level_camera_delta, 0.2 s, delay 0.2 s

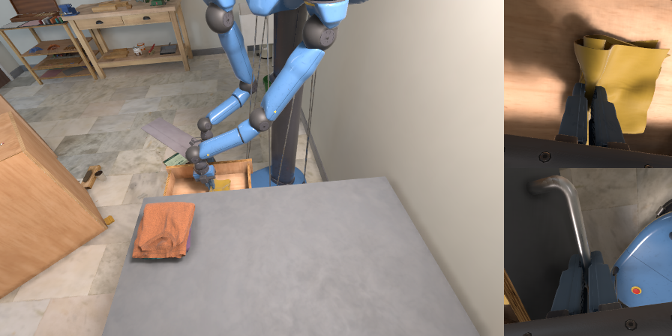R -280 919 881, 2 92 -40, -6 40 92, 10. L -260 907 725, 14 99 1, 99 -14 5, 10. Base. Camera 1643, -5 73 68, 100 6 0

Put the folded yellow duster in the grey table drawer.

R503503501500503497490 L492515500500500501495 B500500500
